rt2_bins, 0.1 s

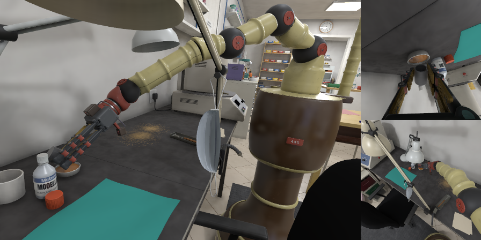R 757 -639 49, 79 -18 -59, 36 91 20, 36. Camera 1088 -185 313, -90 -34 -28, -37 93 8

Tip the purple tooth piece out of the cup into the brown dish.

0 127 128 128 121 121 129 206
